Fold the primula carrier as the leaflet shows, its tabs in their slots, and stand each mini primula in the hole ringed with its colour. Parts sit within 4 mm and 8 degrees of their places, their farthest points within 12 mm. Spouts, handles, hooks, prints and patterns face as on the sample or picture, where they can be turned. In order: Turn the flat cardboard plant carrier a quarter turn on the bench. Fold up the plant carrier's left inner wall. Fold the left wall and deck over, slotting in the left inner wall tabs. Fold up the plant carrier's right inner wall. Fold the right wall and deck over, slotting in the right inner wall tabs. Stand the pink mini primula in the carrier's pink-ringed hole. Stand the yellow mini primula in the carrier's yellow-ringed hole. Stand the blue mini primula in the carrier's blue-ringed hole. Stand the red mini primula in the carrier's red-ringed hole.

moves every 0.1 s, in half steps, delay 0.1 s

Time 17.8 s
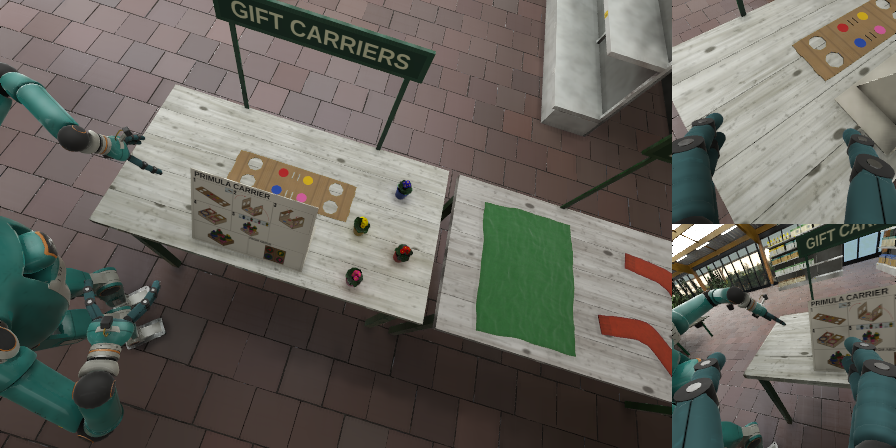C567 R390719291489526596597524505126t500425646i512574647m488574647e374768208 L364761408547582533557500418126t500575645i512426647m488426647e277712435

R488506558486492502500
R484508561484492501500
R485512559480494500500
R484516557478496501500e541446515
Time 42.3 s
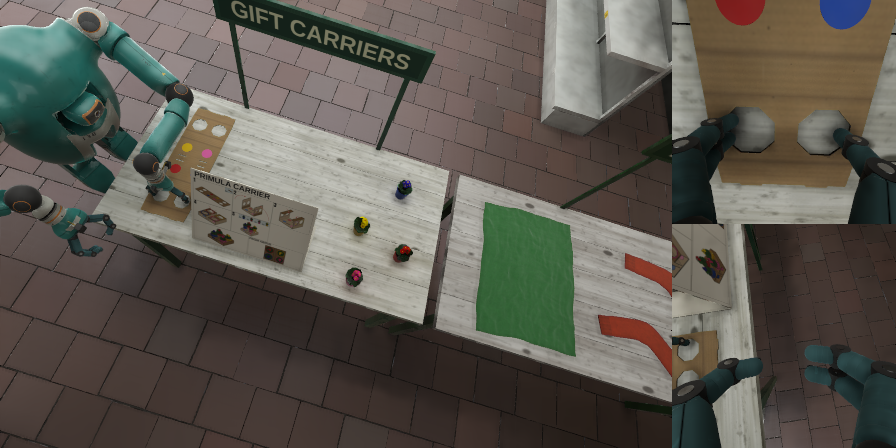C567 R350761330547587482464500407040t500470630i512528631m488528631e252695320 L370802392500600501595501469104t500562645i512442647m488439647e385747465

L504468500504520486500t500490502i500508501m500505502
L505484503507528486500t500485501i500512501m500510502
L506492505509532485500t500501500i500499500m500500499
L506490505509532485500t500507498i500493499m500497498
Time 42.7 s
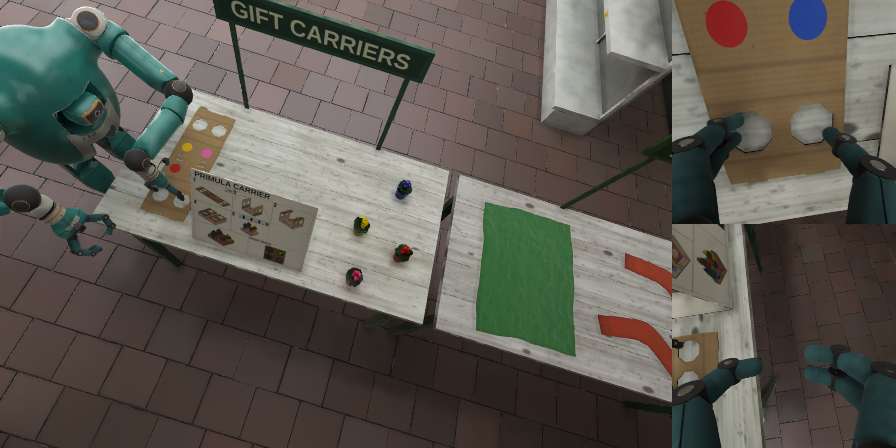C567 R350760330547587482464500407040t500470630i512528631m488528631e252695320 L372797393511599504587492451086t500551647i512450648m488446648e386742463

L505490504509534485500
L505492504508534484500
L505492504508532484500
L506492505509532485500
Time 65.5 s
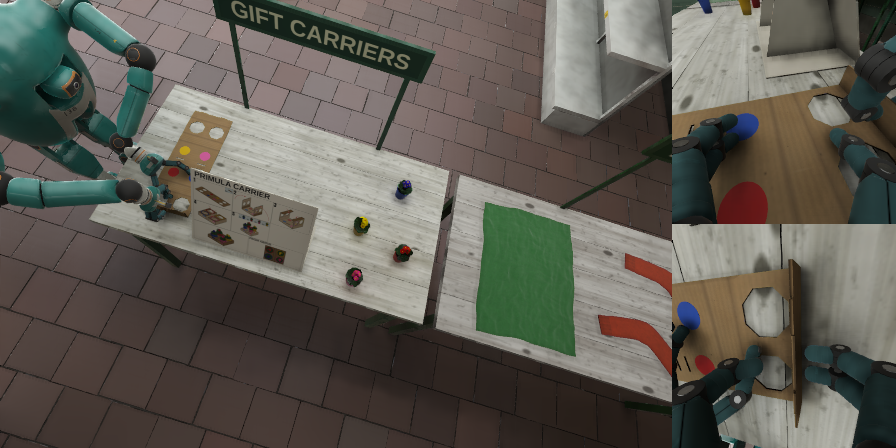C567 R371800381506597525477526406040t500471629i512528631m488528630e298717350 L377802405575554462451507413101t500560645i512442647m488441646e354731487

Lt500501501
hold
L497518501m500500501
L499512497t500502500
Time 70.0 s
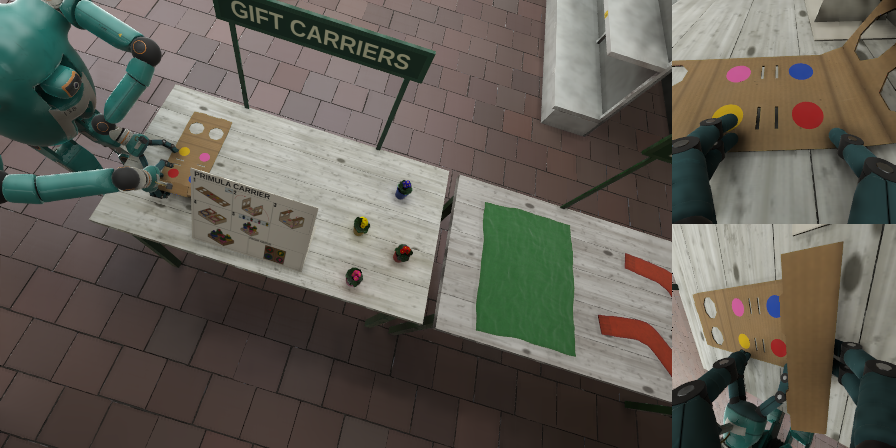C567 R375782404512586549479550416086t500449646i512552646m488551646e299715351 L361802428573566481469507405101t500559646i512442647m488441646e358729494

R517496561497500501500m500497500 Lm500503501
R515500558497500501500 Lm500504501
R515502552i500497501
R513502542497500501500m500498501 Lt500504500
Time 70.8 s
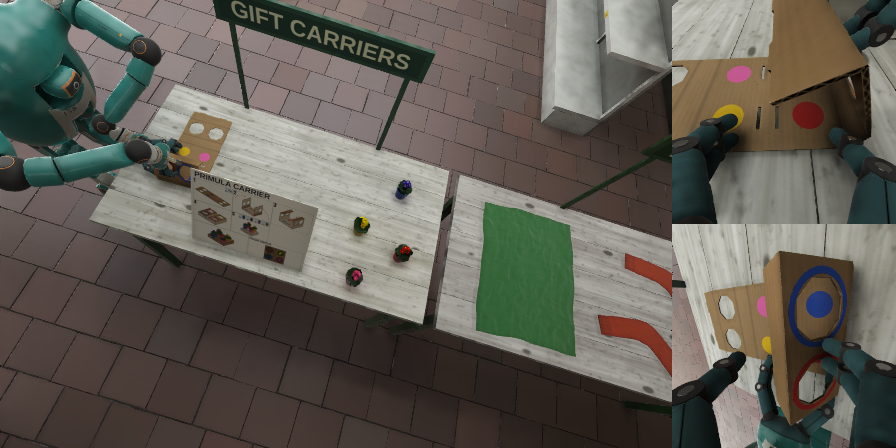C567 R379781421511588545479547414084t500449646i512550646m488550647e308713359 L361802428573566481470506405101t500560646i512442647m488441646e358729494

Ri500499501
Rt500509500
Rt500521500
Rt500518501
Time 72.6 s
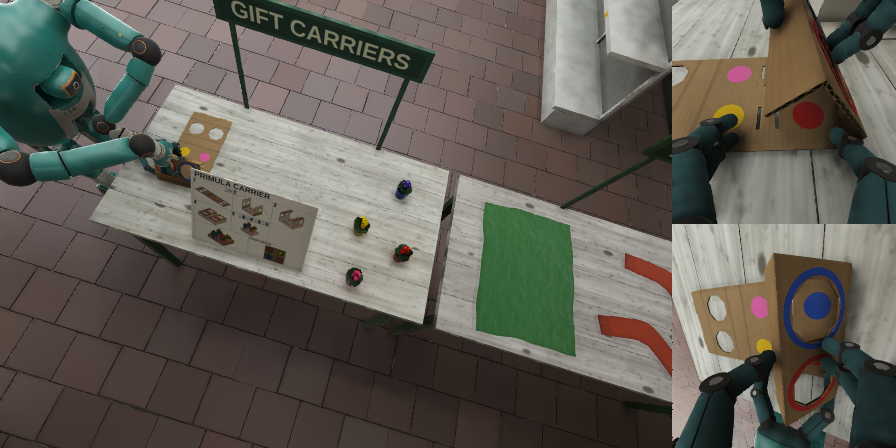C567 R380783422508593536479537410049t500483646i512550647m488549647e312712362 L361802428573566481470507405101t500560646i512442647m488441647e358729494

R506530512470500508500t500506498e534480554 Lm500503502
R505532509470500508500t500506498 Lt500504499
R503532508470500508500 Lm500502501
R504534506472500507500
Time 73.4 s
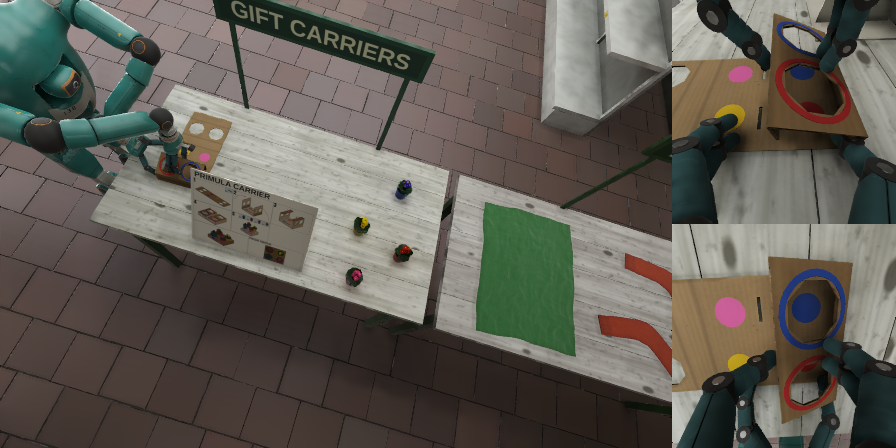C567 R381791426499600494478494403048t500486645i512551647m488550646e325707386 L361802428573566482470507405102t500561645i512442647m488442647e357729494

hold
Lm500501501
Lt500503500
Lm500501501
hold
R500516496 Lt500503500
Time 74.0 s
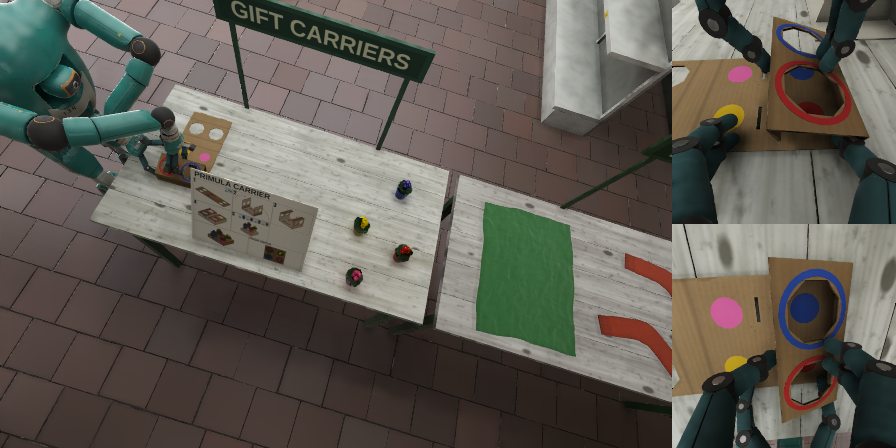C567 R381792426498600492477492403048t500486645i512551647m488551646e326707388 L361802428573566482470507405101t500560645i512442647m488442647e357729494

R500518496
R500522496t500498500
Rt500497500 Lt500503500m500501500
Lm500500499
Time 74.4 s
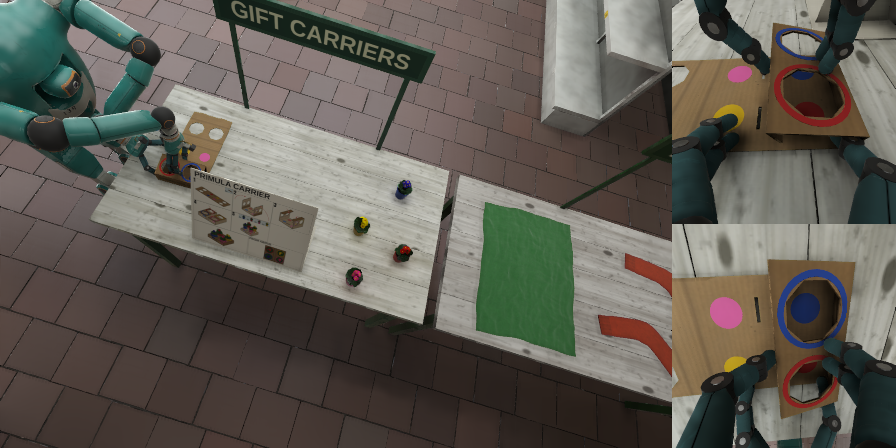C567 R381793426499600492478492403052t500482646i512551647m488550646e326708388 L361802428573566482470507405101t500560645i512442647m488442647e357729494

Rt500501499
R502512496504500500500t500503499
Rt500505499i500499501 Lm500500501
hold
R502508496 Lt500503500
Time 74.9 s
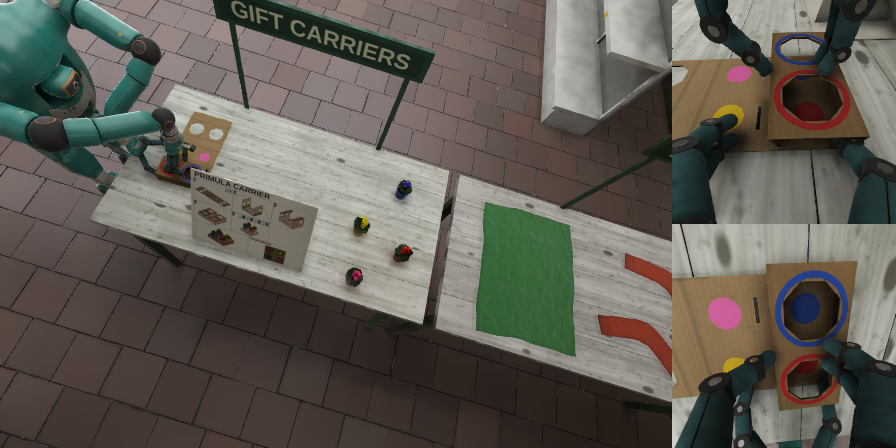C567 R381793426499600492477492403050t500483645i512550647m488550646e326708388 L361802428573566481469506405101t500560646i512442647m488441646e358729494

R500504496t500500501
R499502493
R500502491
Rt500501499
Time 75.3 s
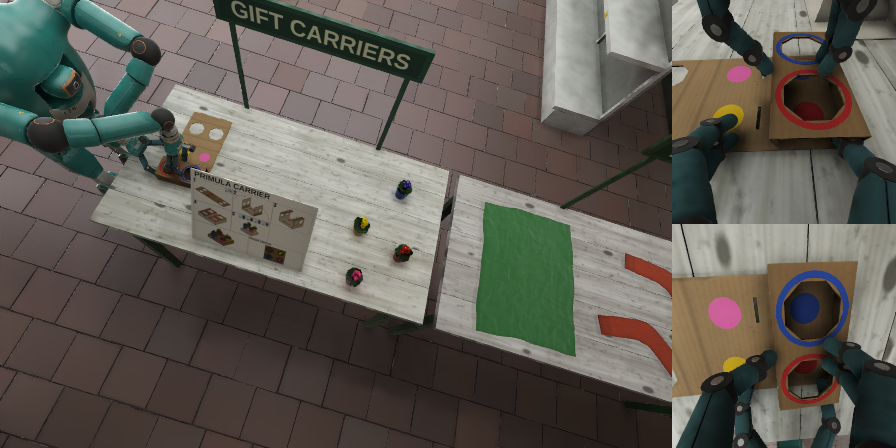C567 R381793425499600493478493403049t500483646i512550647m488549647e325708386 L361802428573566481469507405101t500560646i512442647m488441647e358729494

Rt500502498
R502504496t500503497 Lm500501500
hold
hold
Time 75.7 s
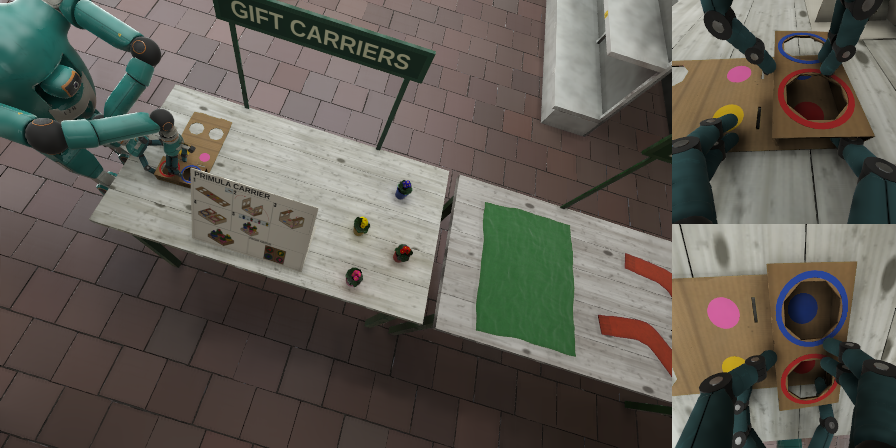C567 R381792425499600494478494403049t500484645i512551647m488549647e325708386 L361802428573566481469507405101t500560646i512442647m488441647e358729494

hold
R501508498 Lt500503499
hold
R501510498t500500502
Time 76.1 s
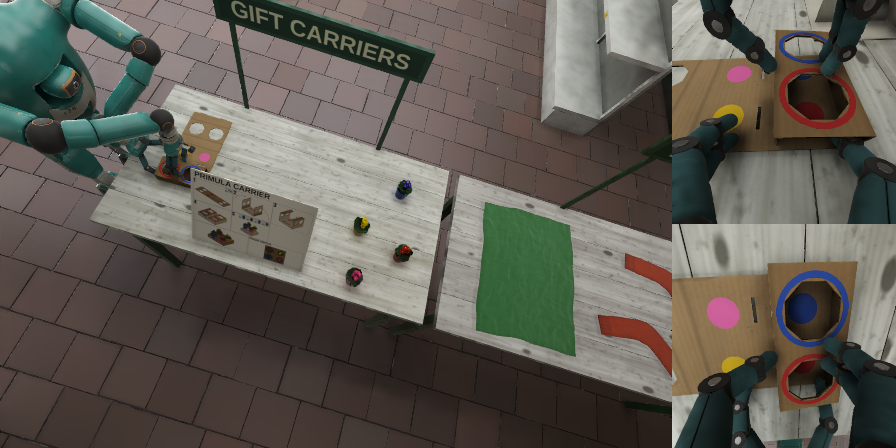C567 R381792425499600494478494403048t500484644i512551647m488549647e325708386 L361802428573566481469507405101t500560645i512442647m488441646e358729494

R501512498t500500503
R501512498t500500503
R501514498t500500502 Lt500503500
hold
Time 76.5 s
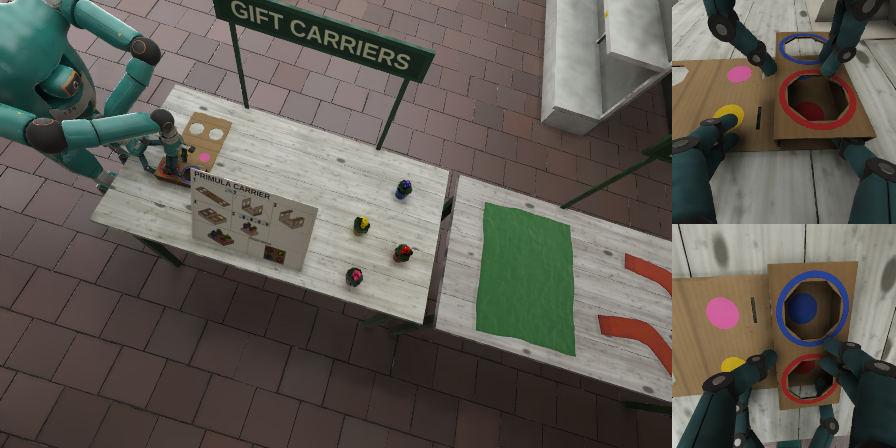C567 R381793425499600493477493403049t500484647i512551647m488549647e325708386 L361802428573566481470507405101t500560645i512442647m488441646e357729494

R503516499t500501499 Lm500500501
R502516501
R502514501 Lt500503500
R502514501t500500498
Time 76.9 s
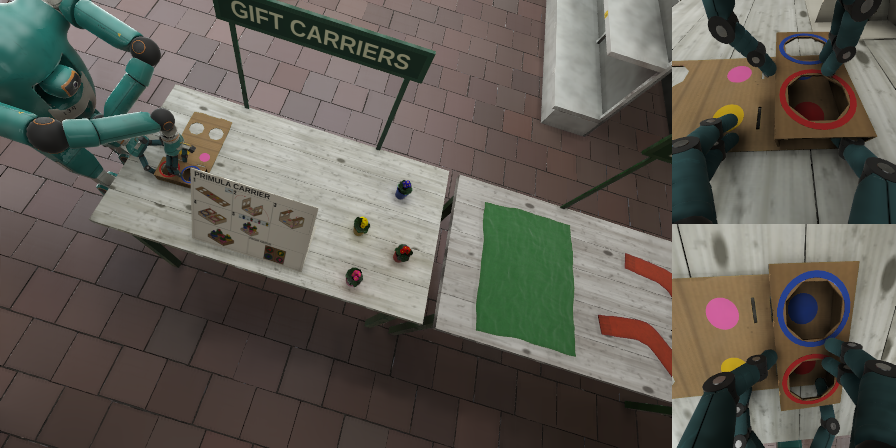C567 R381793425499600492477492403050t500484647i512552647m488550646e326708387 L361802428573566482470507405101t500560645i512442647m488441647e357729494

Rt500501498
R503514504t500501497
Rt500500499
Rt500499501i500496501
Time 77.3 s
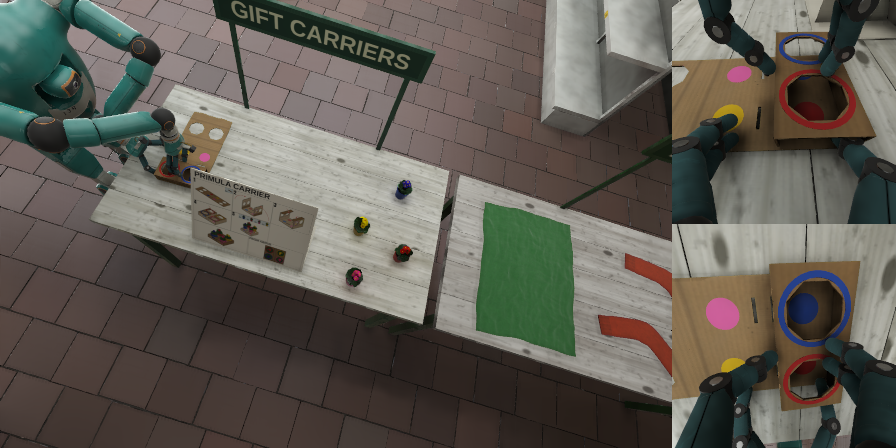C567 R381793426499600492477492403050t500485644i512553647m488551646e326708388 L361802428573566481470507405101t500560645i512442647m488441647e357729494

R502512501
R502508501
R501502498
R501498498
R501496498
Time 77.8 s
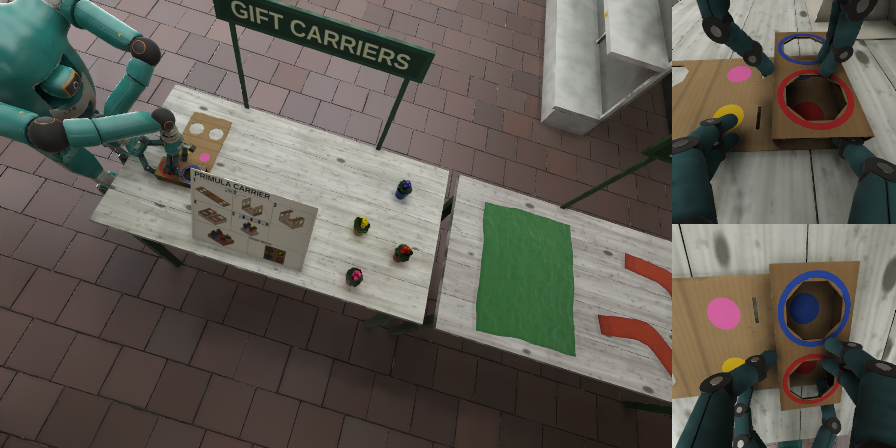C567 R381793425499600493477492403050t500484646i512552647m488550647e326708387 L361802428573566481470507405101t500560645i512442647m488441647e357729494

Rt500501500
hold
Rt500502500
Lm500501500
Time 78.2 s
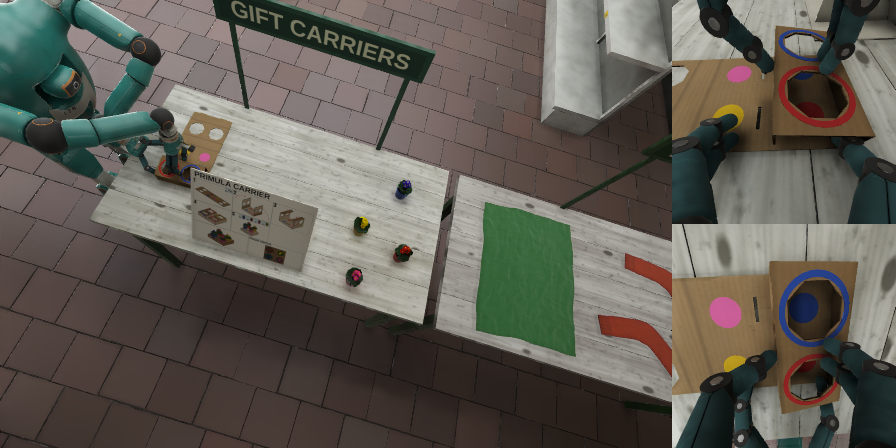C567 R381792425499600494478494403048t500484646i512551648m488549647e325707386 L361802428573566481470507405101t500560645i512442647m488441647e357729494

Rt500503499
R503508499 Lt500504500
R503510499
R501512498t500499500
R501514498
R501514498t500498500
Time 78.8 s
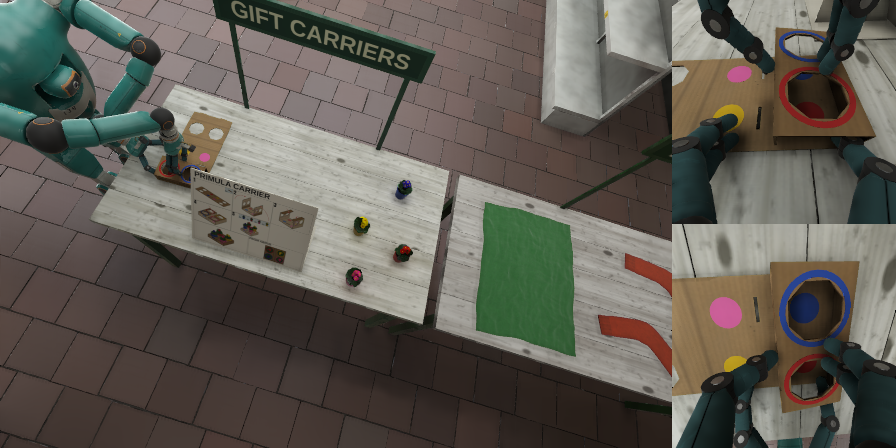C567 R381793425499600493477493403048t500485645i512551647m488549647e326708387 L361802428573566481469507405101t500560646i512442647m488441647e357729494

R503512499t500499500
R503514499
R502514501t500501500
hold
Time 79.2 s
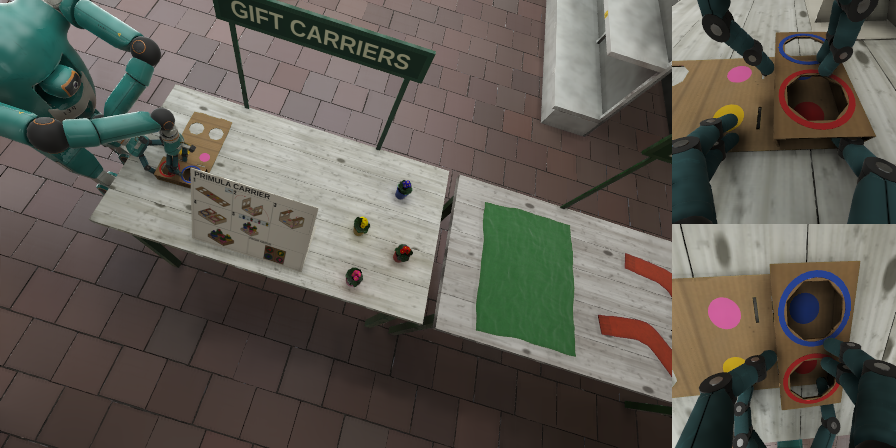C567 R381793426499600493477493403050t500483645i512551647m488549647e326708387 L361802428573566481470507405101t500560646i512442647m488442647e357729494

R502514501
Ri500497501m500498500 Lt500503499m500499500
R504512502 Lm500499500
hold
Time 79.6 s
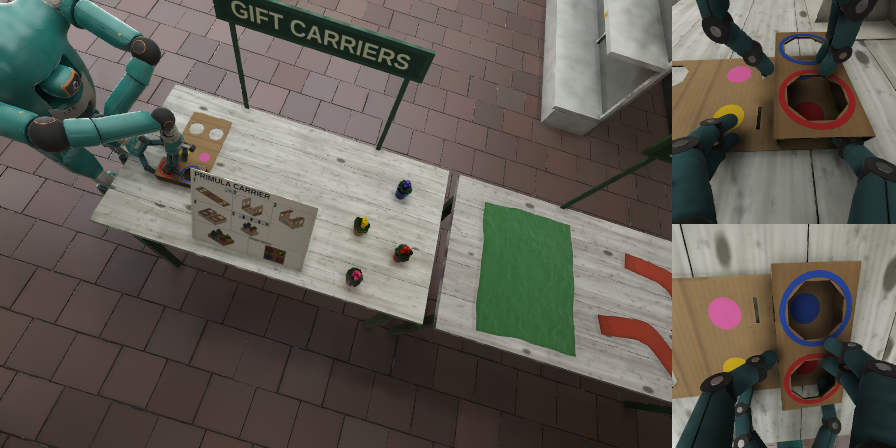C567 R381793426499600492477492403050t500484645i512552647m488550646e326708388 L361802428573566481469507405101t500560646i512442647m488441646e357729494

R502512501
R503506499
R501502498 Lm500500501
R501498498
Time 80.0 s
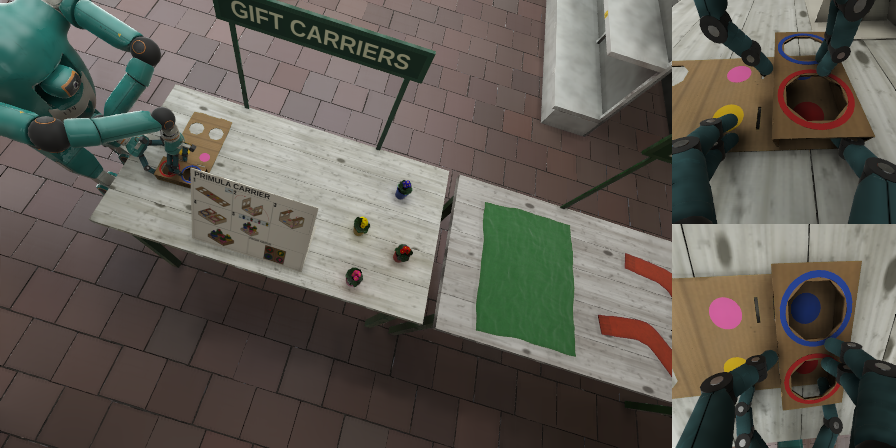C567 R381793426499600492477492403049t500484645i512552647m488549646e326708388 L361802428573566481470507405101t500560645i512442647m488441646e357729494

R501496498
hold
hold
hold
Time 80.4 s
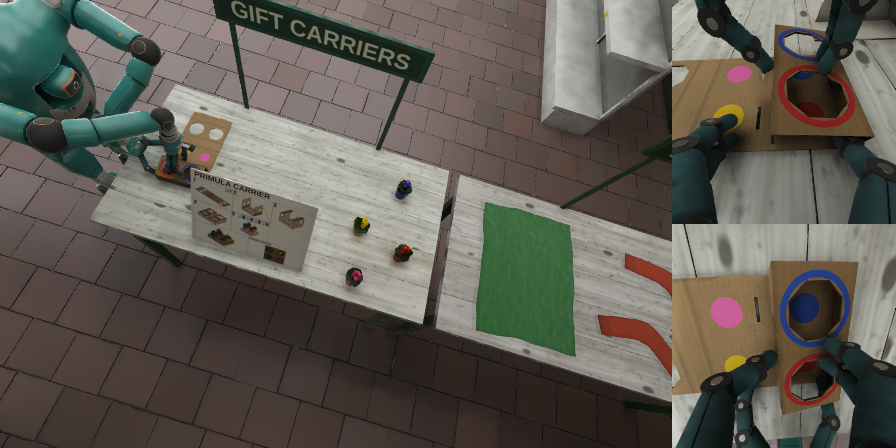C567 R381792426499600494478494403048t500484645i512551648m488548647e326708387 L361802428573566482470507405101t500560645i512442647m488441647e357729494

Lt500504500
hold
R503508499 Lm500501500
R503512499
R503512499
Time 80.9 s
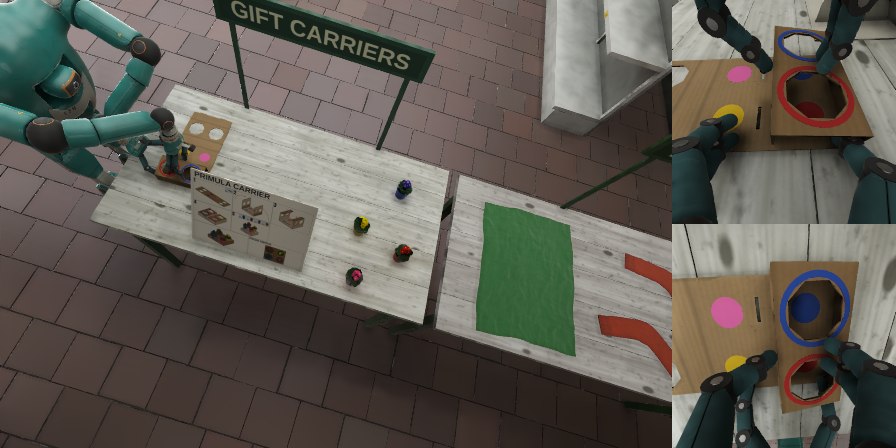C567 R381792426499600494477494403048t500484646i512551648m488548647e326708387 L361802428573566481470507405101t500560646i512442647m488441647e357729494

R503512499
R501512498 Lm500500499
R501512498 Lm500500499
R502514501 Lm500499500
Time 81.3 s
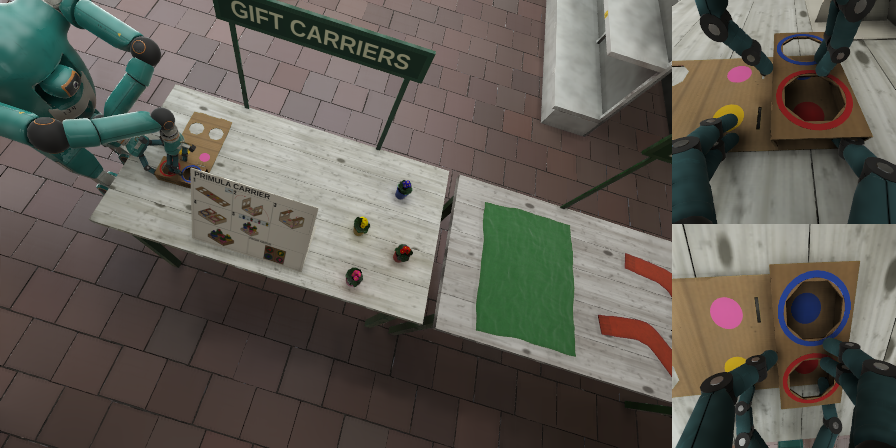C567 R381793426499600493477493403048t500484646i512551647m488548647e326708387 L361802428573566481469506405101t500560646i512442647m488441646e358729494

Lm500500501
R502512501 Lt500503500
hold
R502512501
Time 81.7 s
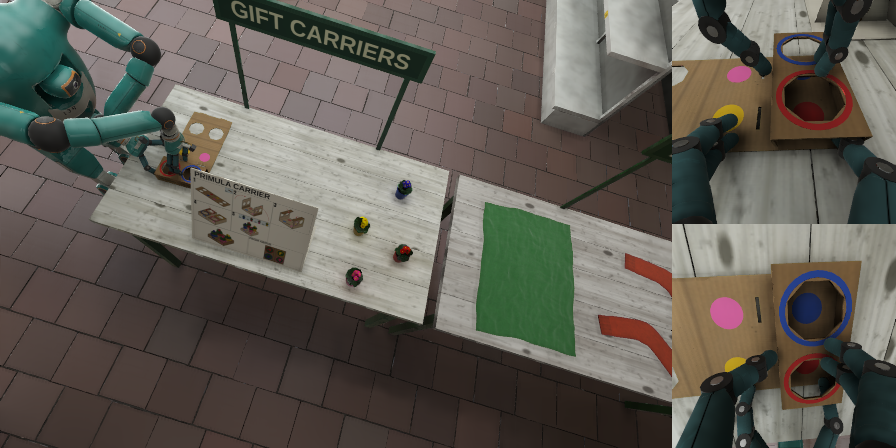C567 R381793426499600492477492403049t500484646i512552647m488549646e326708388 L361802428573566481469507405101t500560646i512442647m488441646e358729494

R502512501i500496501
Rm500498500
R503508499i500495501
R501502498
R501498498
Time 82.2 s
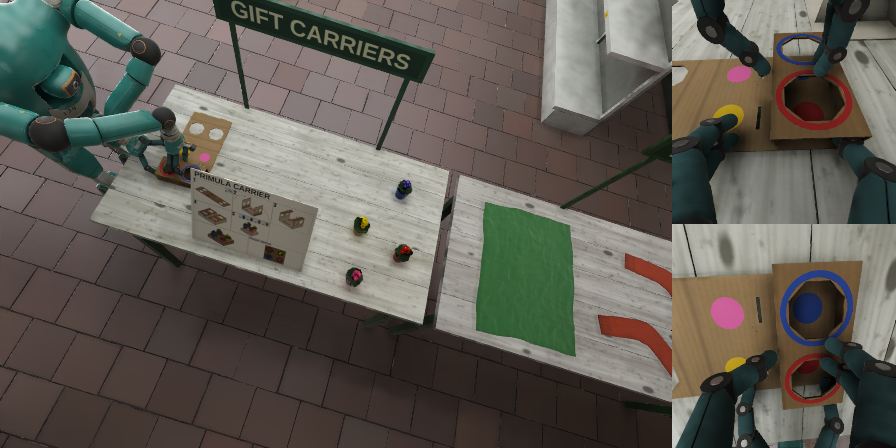C567 R381793427499600492477492403049t500484646i512553647m488548646e326708388 L361802428573566481469507405101t500560646i512442647m488441646e358729494

R501496498
R503496499
Lt500504499
Lm500500501
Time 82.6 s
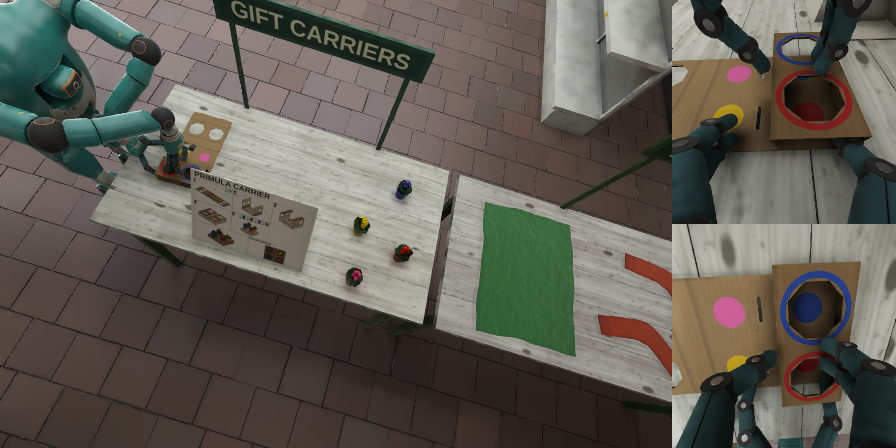C567 R381792427499600494478494403046t500484646i512548648m488548646e326708387 L361802428573566481469507405101t500560646i512442647m488441646e358729494

R501502498
hold
Rt500461500i500507498m500508500 L499516502t500493500i500508500m500509500
Rt500458500i500511498m500511500 L501510503t500488500i500512500m500511500
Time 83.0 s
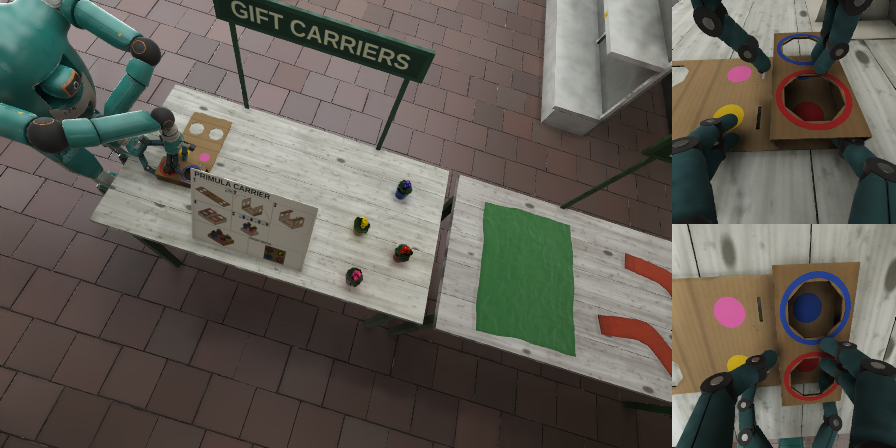C567 R381792426499600494478494403056t500476647i512549648m488549647e326708387 L361802428573566482470507405100t500560645i512443647m488441647e357729494

Rt500465499 L496502503i500512500
Rt500484498 L490494506t500489500i500512494m500513500
Ri500502500 L479482508t500493501i500512490m500512496
L464468512t500496500i500513485m500512490e498478490
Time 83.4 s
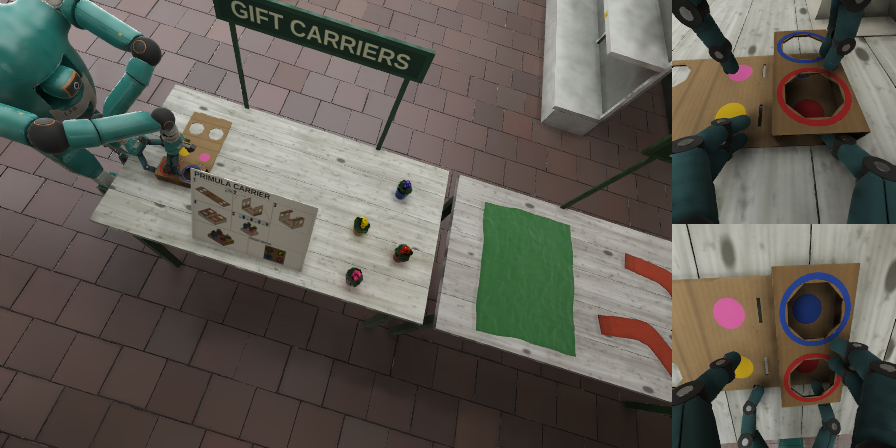C567 R382792426499600494478494403100t500441646i512559646m488558646e326708387 L359800429572567482469508405072t500548645i512461641m488455646e358728494

R500492500 L464452521t500495497i500511489m500513485e501448489
R500476500 L482434534t500493492i500503494m500511488e509430509
R498458490504500500500 L506434554499500502500t500491489i500503498m500504493e519436544
R494448475512500497500 L522454575500500504500t500488487m500503498
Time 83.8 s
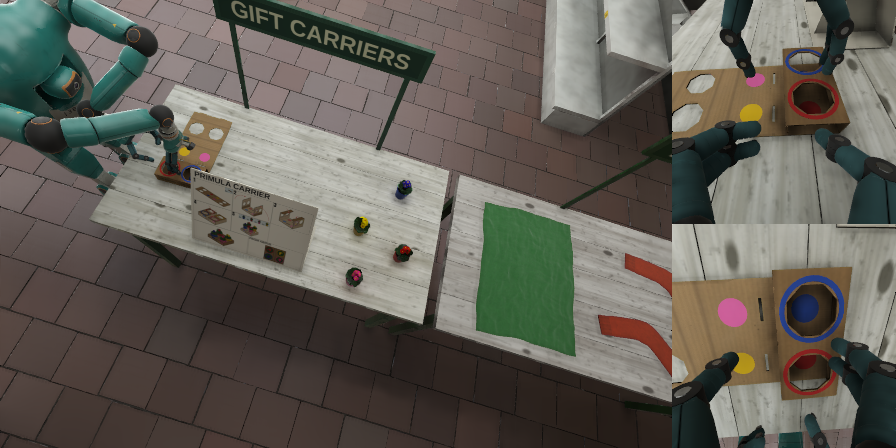C567 R381786425499600495478495403101t500440645i512559647m488558646e325705385 L355787437572567482469508405052t500539638i512470631m488470631e360715497

R487450458520498494500 L537474581499498511500t500490492i500501500m500501500
R478464443526498488500 L546492577501498522500t500493501i500505499m500506499
R477480456517498482500 L553502571501500531500t500506505i500501500m500502500
R477496493498496477500e468472465 L554506563500500533500t500503499
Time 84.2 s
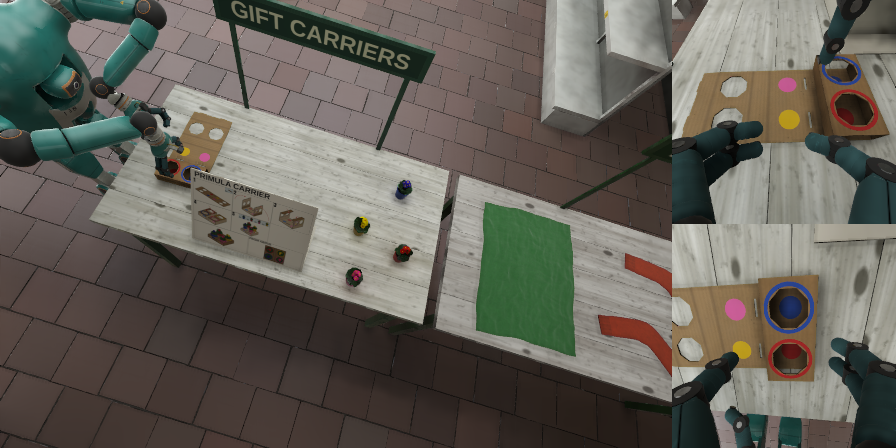C567 R378778416509599510479512403101t500440645i512559647m488558646e313700367 L364783454561577482468503405040t500531634i512473630m488473630e365708523

R479504526482494474500 L556508560499500535500t500500495e495490619
R480508537475496473500 L556508560499500535500t500496495e486492609
R480510537475496473500 L556508560499500535500e481488593
R479510534475496473500 L554506554497500534500t500495498i500504499m500504499e478488574
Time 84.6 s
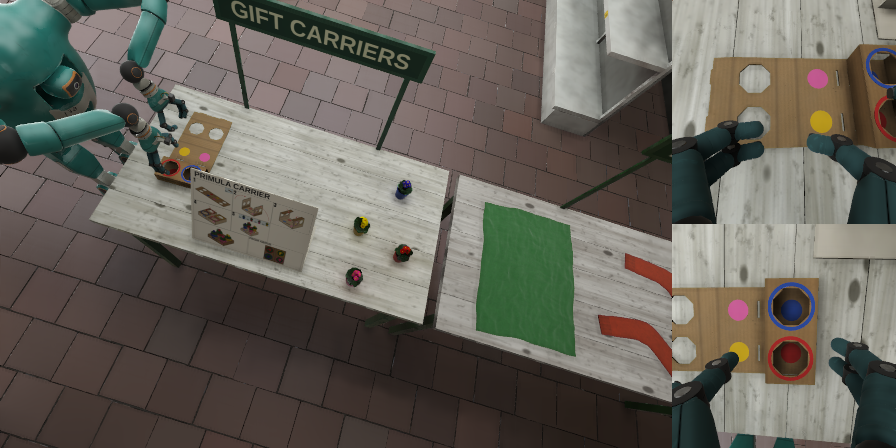C567 R374778421527596497484501401101t500440645i512559647m488558646e313694369 L375785465542589482469495405041t500531629i512472630m488473630e364706542

R479512534474496475500 L553510556499500535500t500499500i500500501m500499500
R481510535474496475500 L557508558499500535500i500499500
R481512535474496475500 L554510559499500535500
R481512535475496473500 L552510558500500533500i500499500
